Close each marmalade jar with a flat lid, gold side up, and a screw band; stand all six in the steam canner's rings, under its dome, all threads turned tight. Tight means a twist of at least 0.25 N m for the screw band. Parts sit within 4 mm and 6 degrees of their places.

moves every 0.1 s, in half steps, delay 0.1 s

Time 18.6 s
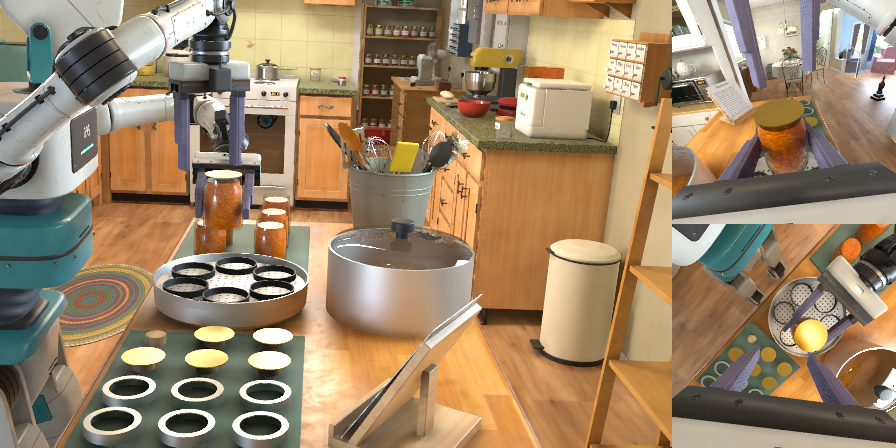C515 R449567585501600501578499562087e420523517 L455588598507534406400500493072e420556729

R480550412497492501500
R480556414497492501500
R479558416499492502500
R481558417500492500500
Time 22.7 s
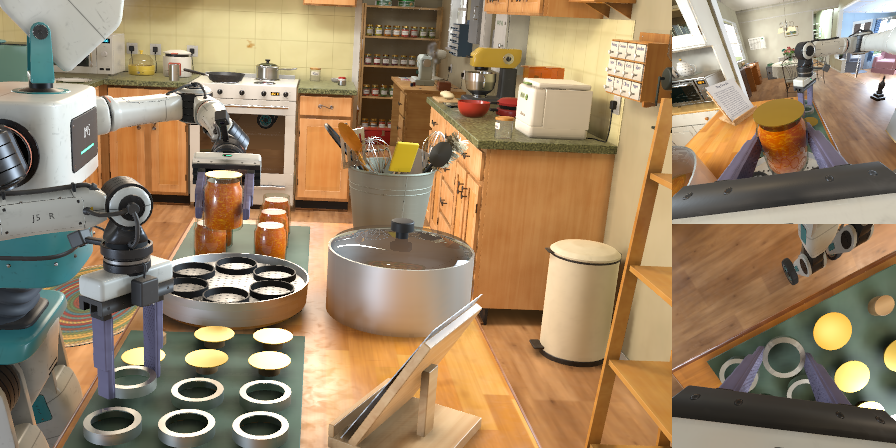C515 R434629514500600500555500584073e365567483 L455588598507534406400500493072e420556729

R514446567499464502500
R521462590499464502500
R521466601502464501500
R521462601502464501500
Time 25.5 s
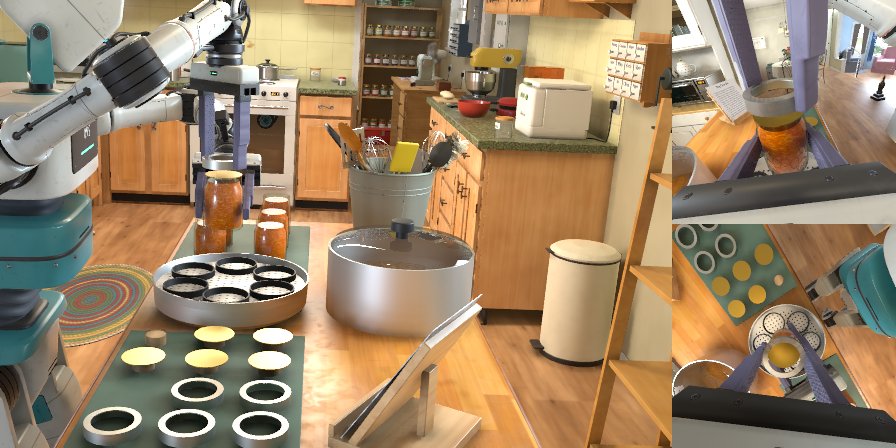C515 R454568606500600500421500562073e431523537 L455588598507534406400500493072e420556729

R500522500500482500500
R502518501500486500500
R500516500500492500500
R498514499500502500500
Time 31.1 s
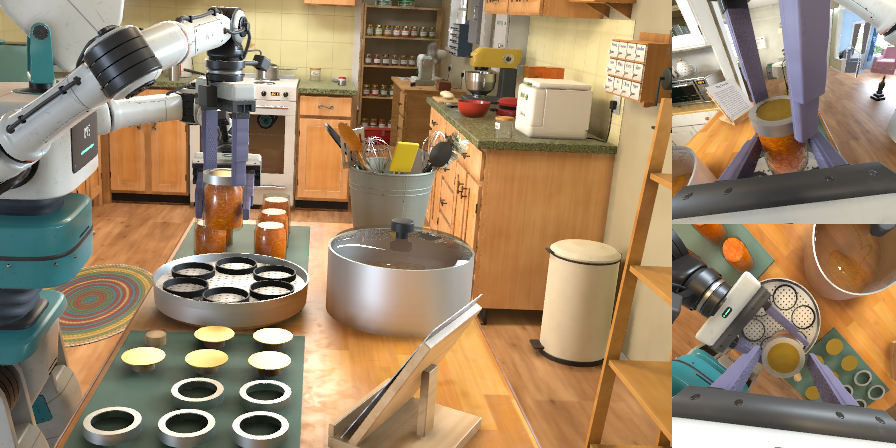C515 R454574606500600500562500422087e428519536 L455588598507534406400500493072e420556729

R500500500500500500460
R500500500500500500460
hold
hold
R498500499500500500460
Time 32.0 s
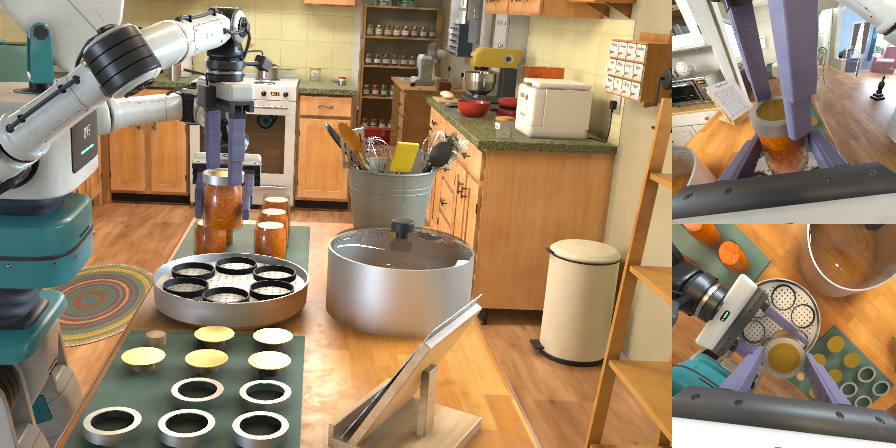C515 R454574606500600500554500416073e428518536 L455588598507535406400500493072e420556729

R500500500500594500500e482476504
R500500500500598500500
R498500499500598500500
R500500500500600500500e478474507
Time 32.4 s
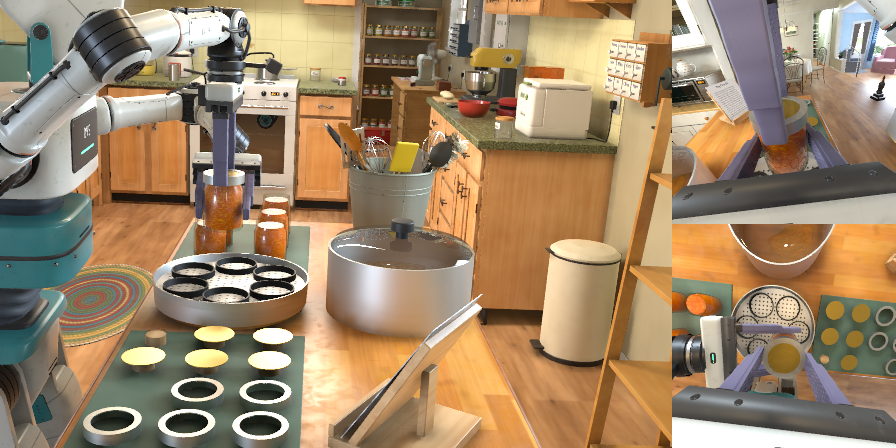C515 R454574606500600500489500401073e424513537 L455588598507535406400500493072e420556729

R500500500500600500500
R499500502500598500500e475472510
R499500502501598498500
R500500500501600498500
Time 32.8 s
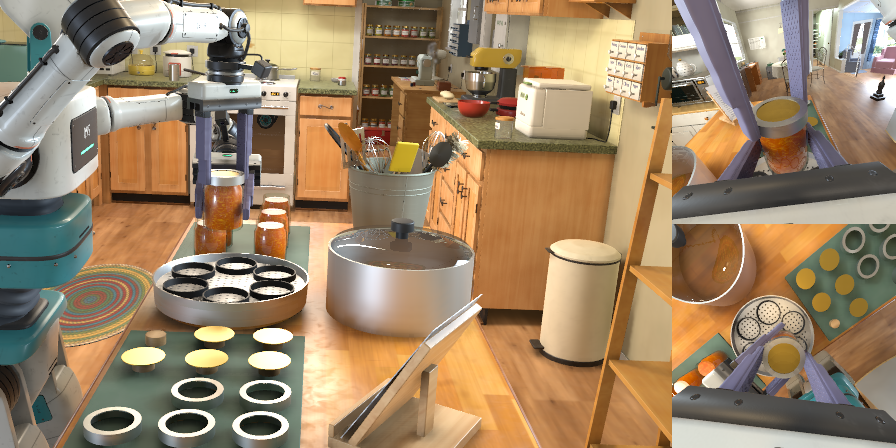C515 R454575606499600500418499443073e418506540 L455588598507534406400500493072e420556729

R500500500500596500500e475474517
R500500500500578500500
R500498500499558497500
R503500499499536497500
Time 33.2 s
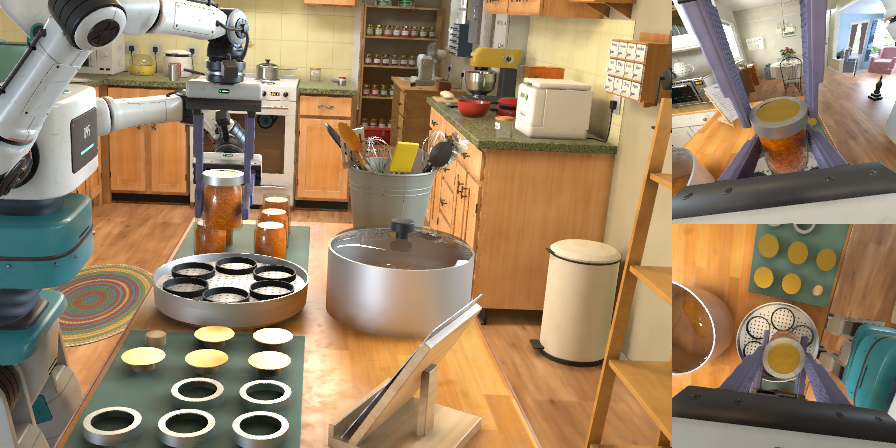C515 R454575606499600500400499502074e414501543 L454588598504534406400500495072e420558729

hold
R500500500500506500500
hold
L500500500500496500536
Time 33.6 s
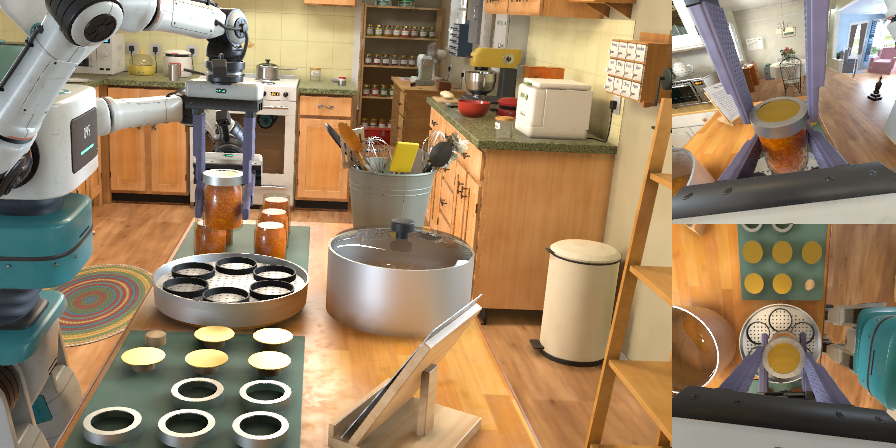C515 R454575606500600500401500512073e414501543 L454588598505534406400500494072e420557729

hold
hold
hold
hold
hold
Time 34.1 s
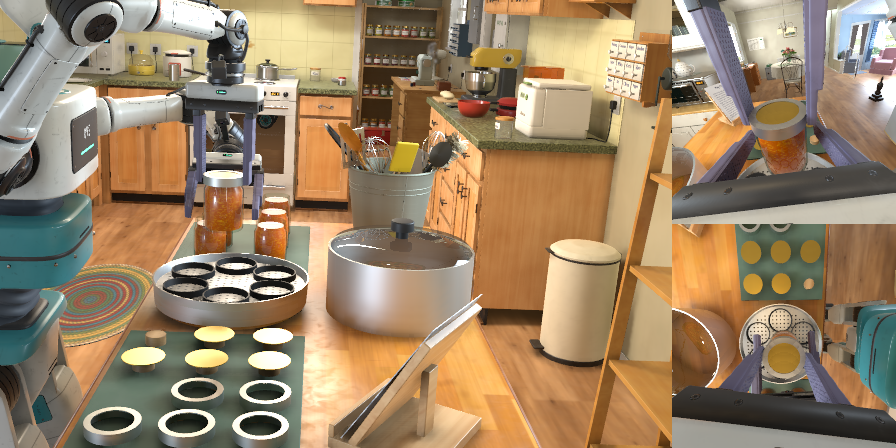C515 R454575606500600500401500514073e413501543 L454588597506534406400500493108e420556729

L501500503
L499496515
R500496500 L499488534
R506500500500494500500 L495480562
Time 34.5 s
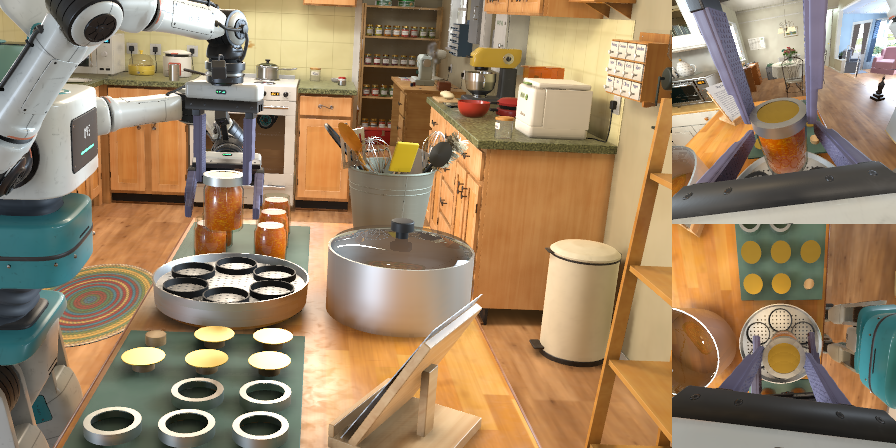C515 R454575606500600500401500513073e413501543 L454587600507534406400500492108e417557732

R517506500500488500500 L493474585
R532514501500480500500 L497476599500498500500
R545522499500472500500 L497484605500494500500
R549528498500466500500 L500496608500490500500
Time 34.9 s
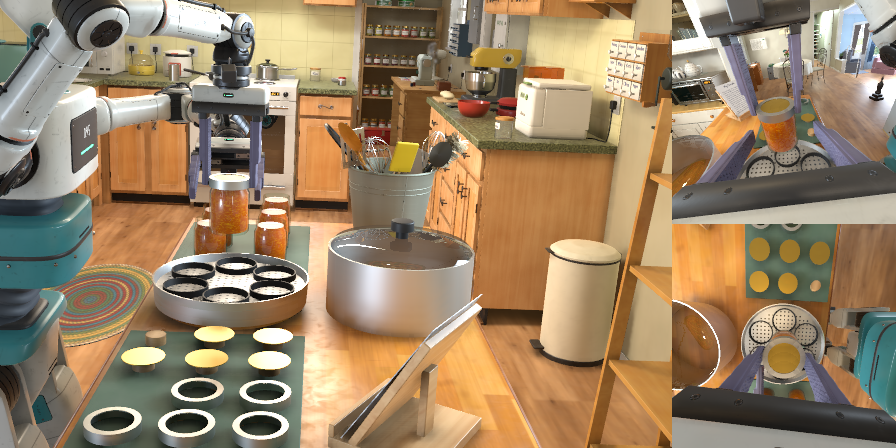C515 R460578606500600500400500501073e419505544 L454582619509534406400500491108e402559746

R549528498501464498500e530526511 L502504609500490500500
R547530500501464498500e528526510 L502508609500488500500
R542534500500464500500e531530509 L502510609500488500500
R536538500500464500500e530530506 L502510609500488500500
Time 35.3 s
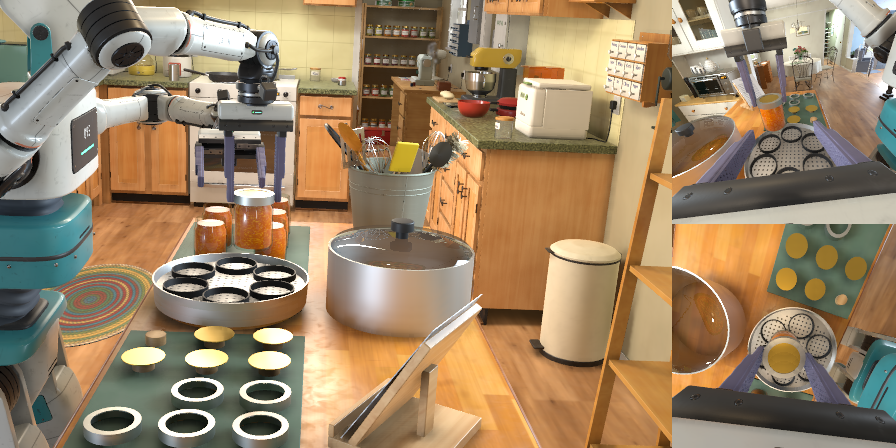C515 R470585605500600500403500474073e426512546 L454583643518534408402500481108e382562755

R530540498501464498500e524528504 L503510610500488500500
R522542499501466498500 L503510605500488500500
R515540499500468500500 L504508597500488500500
R506532500500476500500 L504506573502490501500
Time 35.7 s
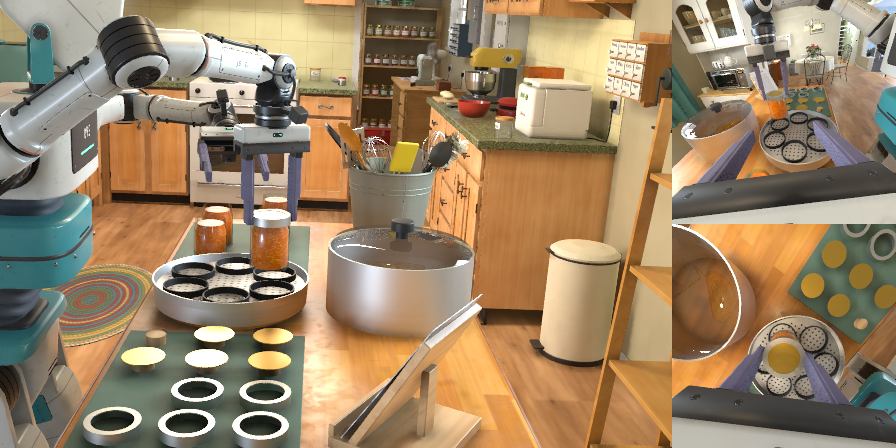C515 R476594605500600500413500451073e430517546 L454584664526534409404500473108e369562758

R502520501500486500500 L501504545
R500508500500494500500 L499502521500498500500
hold
hold
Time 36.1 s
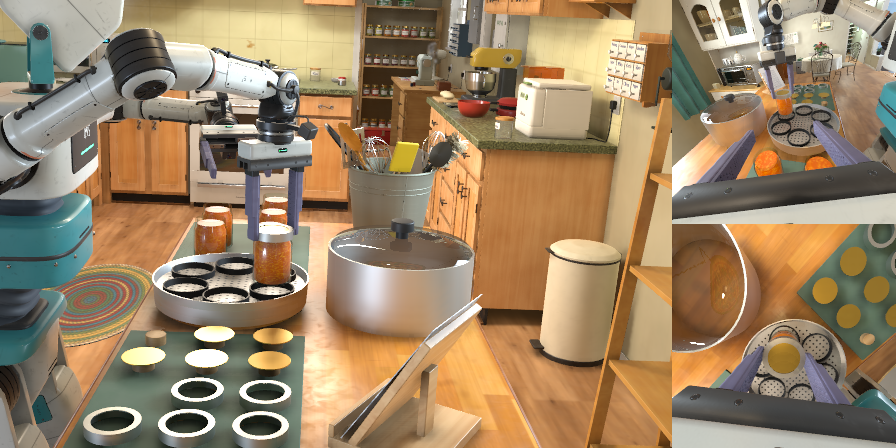C515 R477600605500600500420500440073e432520546 L454585676530534411405500468108e362562758

hold
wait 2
R498494499
hold
L500500500
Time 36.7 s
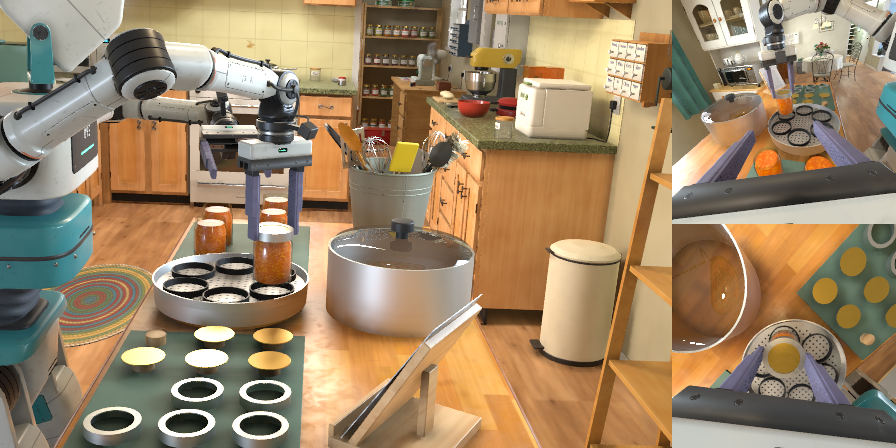C515 R477599605500600500419500441073e432520546 L454585676530534411405500468108e362562758

R500496500
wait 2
R498504499
R499512497
R501518498
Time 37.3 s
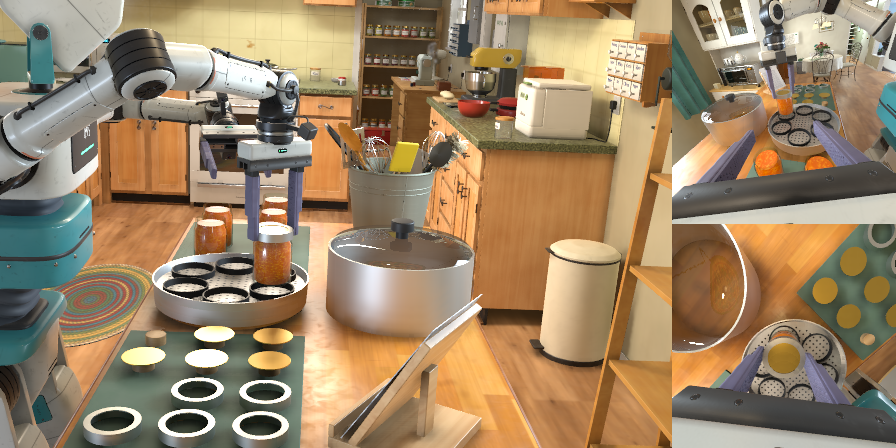C515 R477601605500600500419500441073e432520546 L454586676530534411405500468108e362562758

R500518500
R497516501
R497514501500500500511
R500506500
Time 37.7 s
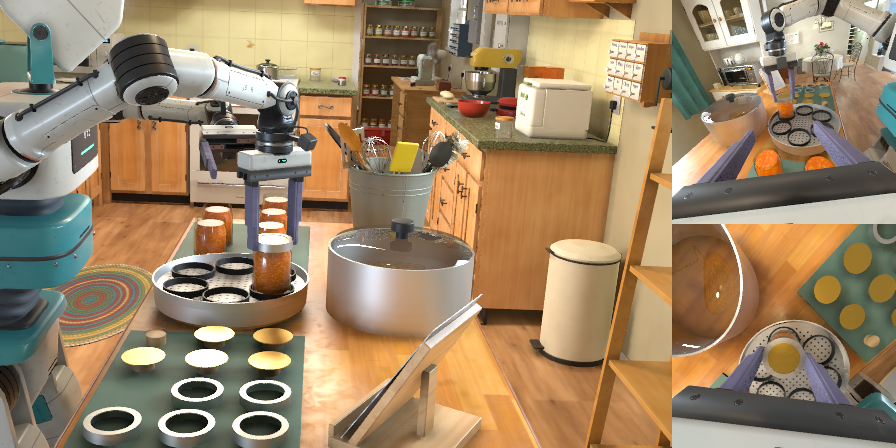C515 R477604605500600500419500441073e433522546 L455586676530534411405500468108e362562758

hold
hold
hold
hold
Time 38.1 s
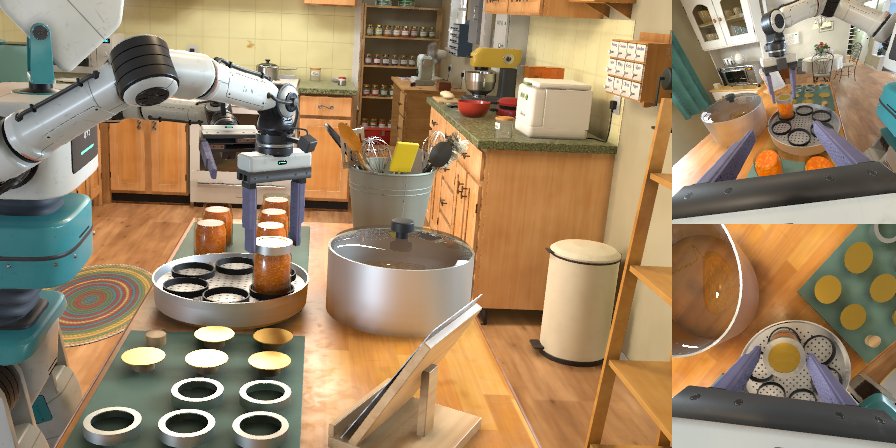C515 R477605605500600500419500441084e433522546 L454585676530534411405500468108e362562758

R500500500 L501500503
R500486500 L501500515500498500500
R498472495500498500500e490484499 L501502534500496500500
R486466474500494500500 L501506562500492500500
R472470448500488500500 L501508585500490500500
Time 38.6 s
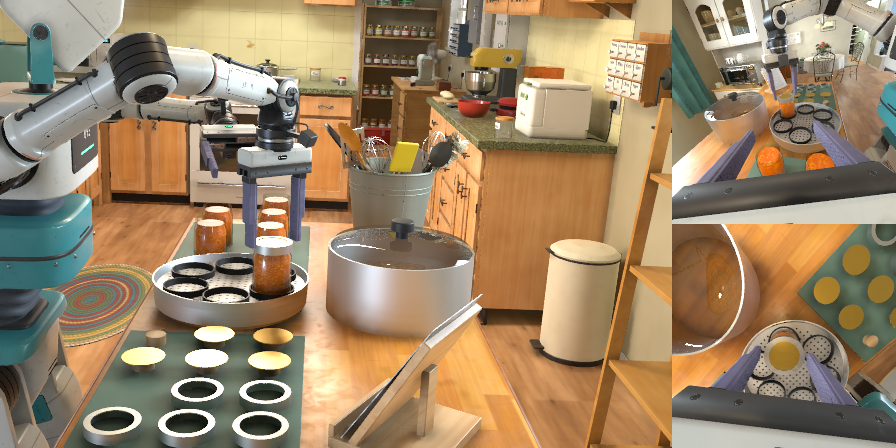C515 R477601604500600500420500440084e431519543 L455586681532534412406500466108e358562758

R464488423500484500500 L501508598500488500500
R458508411499482502500 L503508605500488500500
R454522407499480502500e459510413 L504510608502488501500
R456530408499478502500e456518414 L504510608502488501500
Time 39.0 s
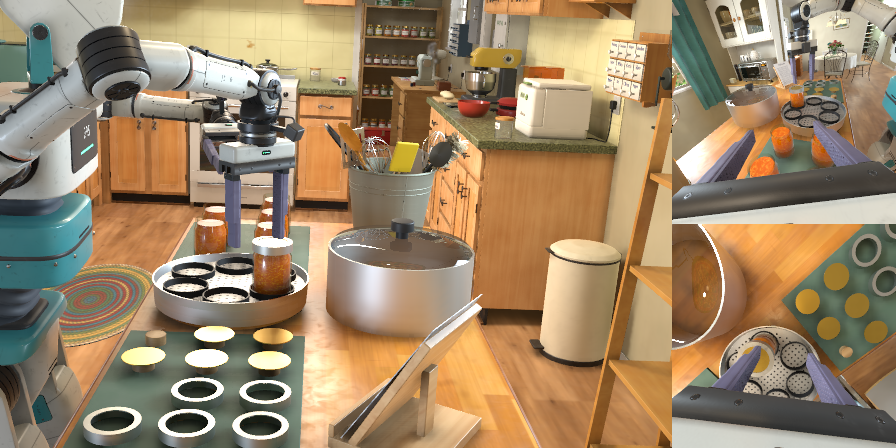C515 R468599587501600501428501430084e423520524 L455588704540534415410500457108e352561758

R457538412497478501500e463544413 L502510607500486500500
R461550418497476501500 L503510605500486500500
R469564432499476502500e472560435 L506522604500486500500
R476570449499480502500e481560451 L507536600500486500500
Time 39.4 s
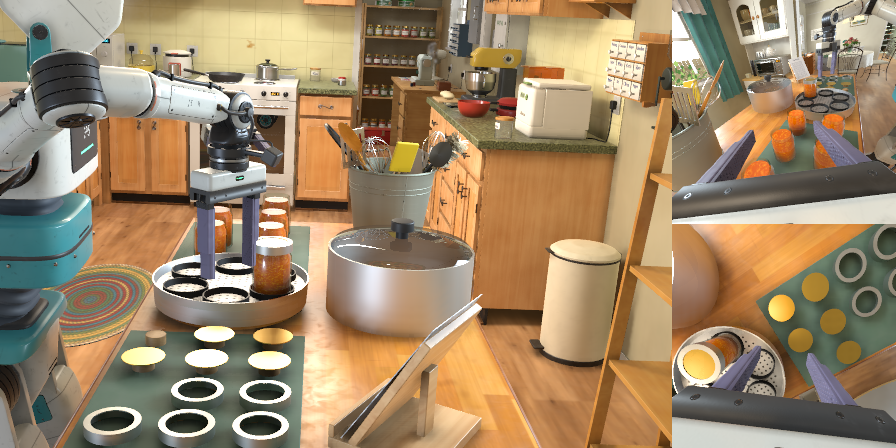C515 R460607570501600500440501420084e416528510 L455590725548534419414500449108e351561758

R485558469497486501500e493542472 L510558584501484503500
R494538487498492499500 L511578563502482501500
R497518497 L512592538500482500500
L511590517500486500500
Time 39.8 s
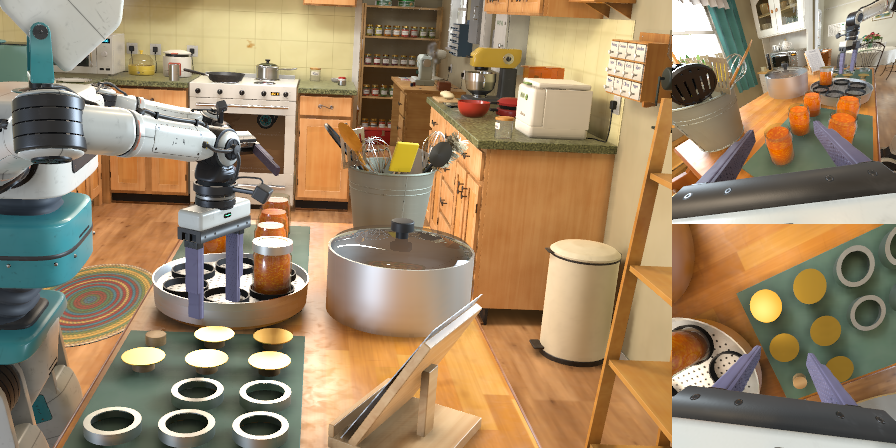C515 R457620562500600500450500413084e414537502 L457604745558534426421500438108e355562758

R500500500 L509570505502490501500
L506544500502494501500
L503520499
L501506498
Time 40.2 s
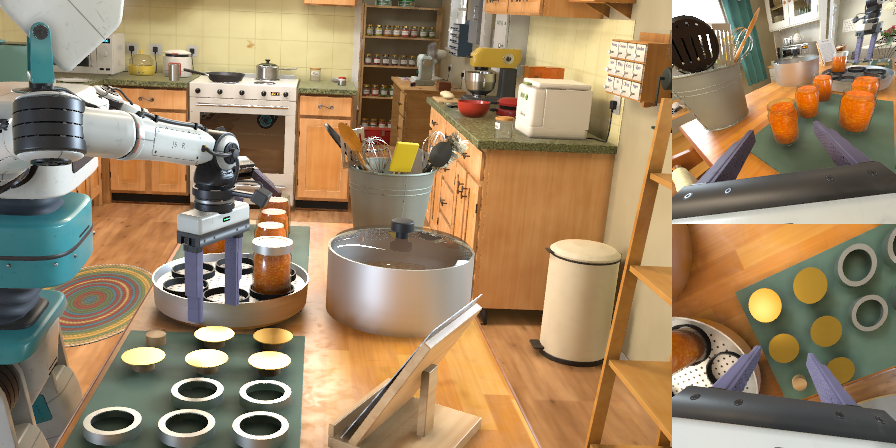C515 R457620562500600500450500413084e414537502 L459617746563534430425500434108e357563758

hold
hold
L500500500500498500500
hold
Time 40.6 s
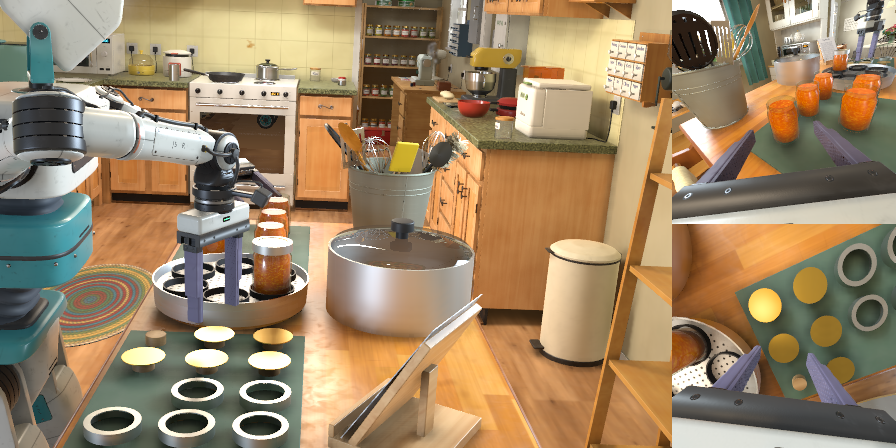C515 R457620562500600500450500413084e414537502 L459618745563534430426500433108e357563758

R500502500
hold
R500502500
hold
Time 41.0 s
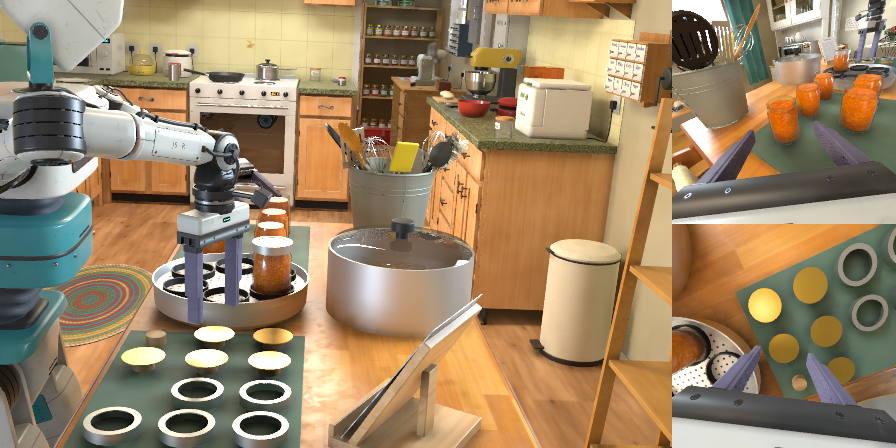C515 R457621562500600500450500413084e414538502 L459618745563534431426500433108e357563758

hold
R500508500500498500497 L508504490500500500491
R500516500500498500497 L521510478
R502522501 L535518461
R502526501 L546524448
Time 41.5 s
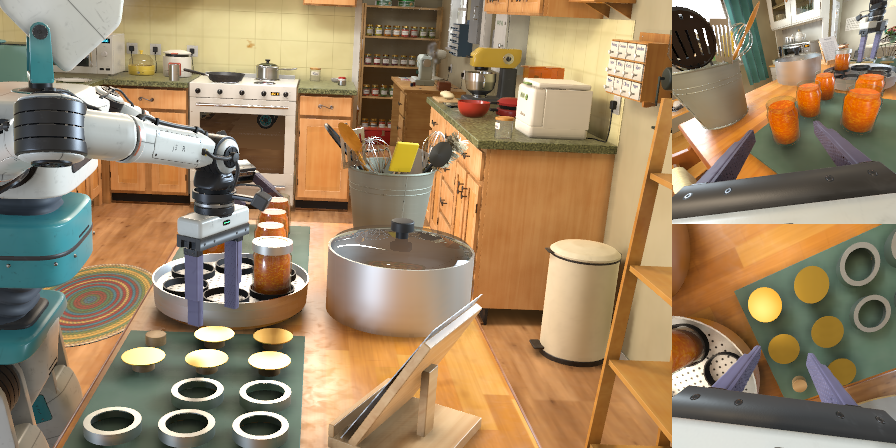C515 R457623562500600500451500413081e415539502 L462619742563534431426500433108e360564758

R500526500 L550526443
R500526500 L547524447
R500522500e505520498 L536520460
R500516500e502520494 L525514473
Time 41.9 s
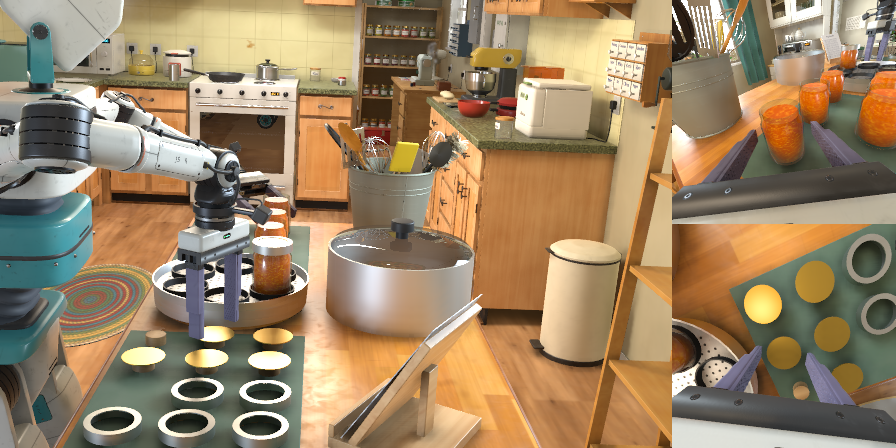C515 R457629562500600500451500413081e416542502 L473625730563534430426500433099e367567758

R501508498e499510496 L512508485
R500502500e499504497
hold
R500500500500500500460 L499500502500500500460
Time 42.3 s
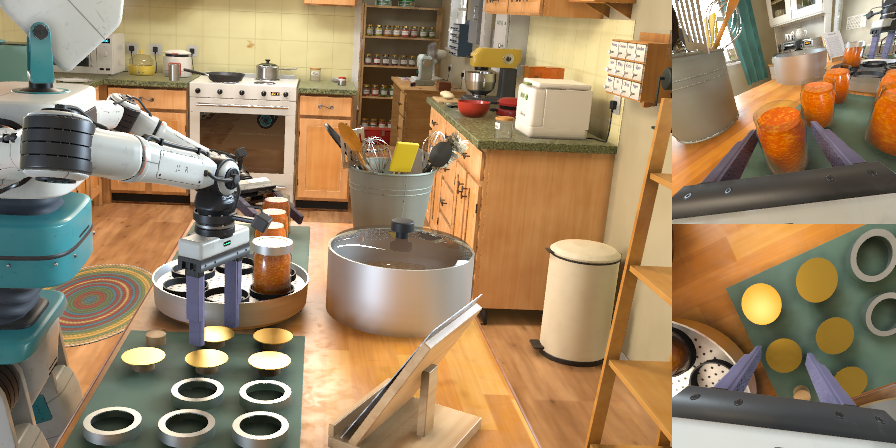C515 R457630562500600500451500413081e416543502 L475626728563534430426500433099e368568757

R500500500500500500460 L500498500500500500460
R500500500500500500460 L500500500500500500460
R500500500500500500460 L500500500500500500460
R500500500500500500490 L500500500500500500460
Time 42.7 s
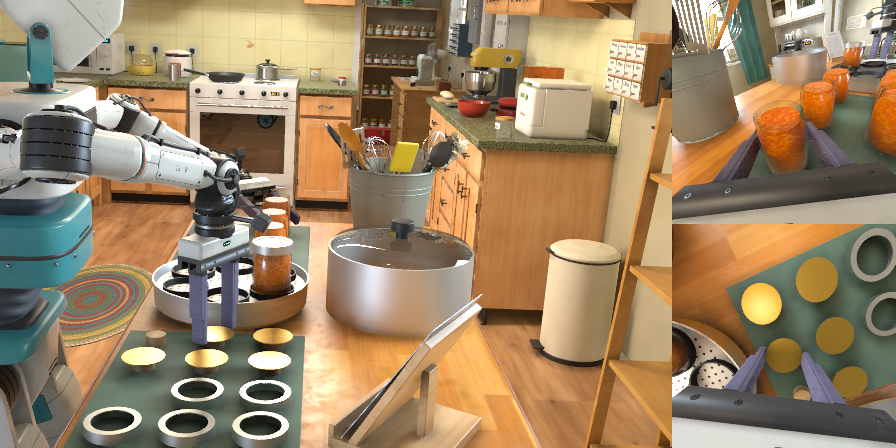C515 R457630562500600500451500413064e416543502 L475626728563534430426500433072e368568757

R500500500500500500490 L500500500500500500490
R500498500500500500490 L500498500500500500490
R500490500500496500500 L500484500500502500490
R500480500500492500500 L498464499500506500500
R499464502500484500500 L499428496500508500500
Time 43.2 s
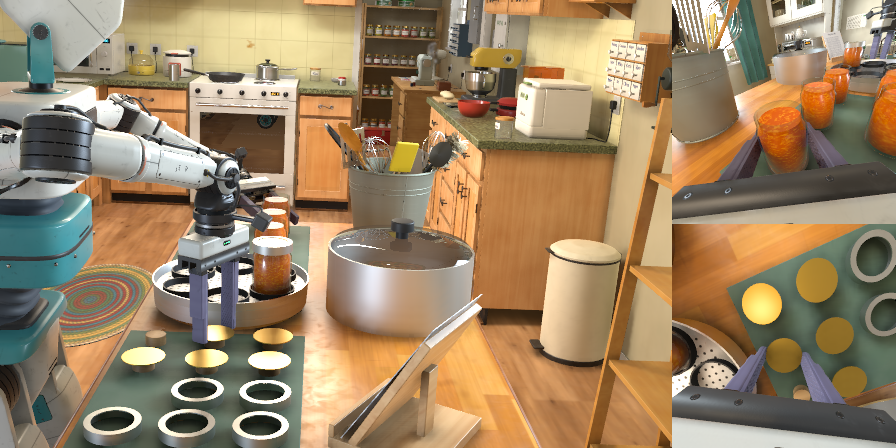C515 R457630562500600500452500412064e416543502 L475626728563534430426500433072e368568757

R499452504500478500500 L497402490500510500500
R500444506499474502500 L493392478500514500500
R500438511499472502500 L492396463498516499500
R499436515500472500500 L490412439498516499500
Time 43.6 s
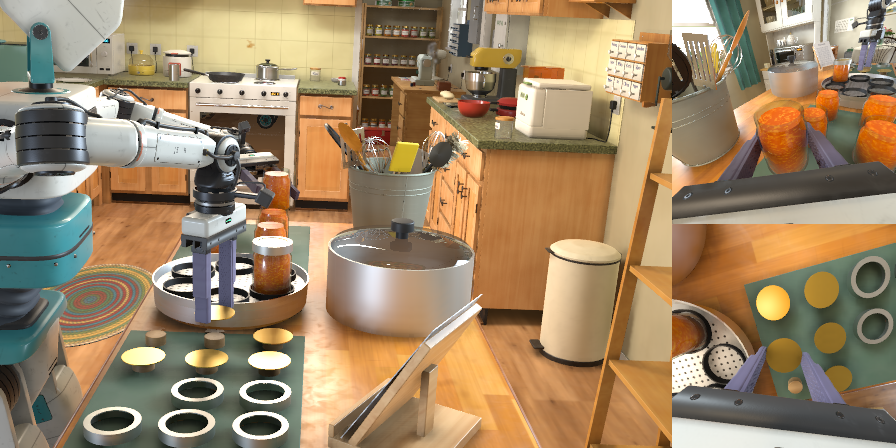C515 R457618563500600500469500405064e415539502 L474604724556535425420500441072e365564758

R498436518500470500500e500470513 L485432416499516497500
R496436522500470500500 L484452401499514497500
R498438525500470500500 L483470394498514499500
R498438525500470500500 L482480390500514500500
